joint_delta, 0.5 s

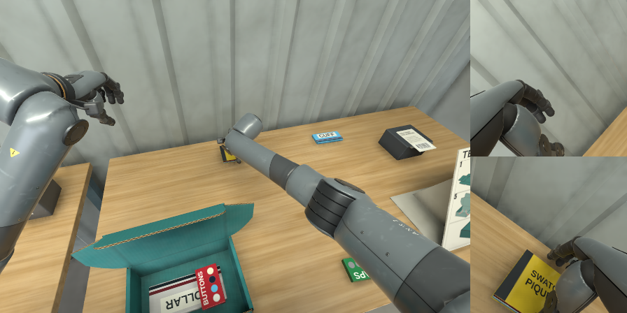R joints 60 7 -54 38 30 -45 38, 755 -2 23, 3 0 -100, 98 21 3, 96, tips 16 -13 122, 29 106 123, 6 107 125, -18 107 121. L joints 17 47 0 134 29 -83 34, 566 285 336, 38 0 -93, -93 0 -38, 42, tips 16 -18 123, 26 -76 125, 6 -76 125, -15 -76 121. Torso joints 652. Base. Head 0 46. Camera 131 0 628, 69 0 -72, 0 -100 0

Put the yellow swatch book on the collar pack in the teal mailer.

R500494497488498510502500t500500500i500499500m500500500r500501500 L500500500500500500500501t500500500i499500500r500500500 B500500500
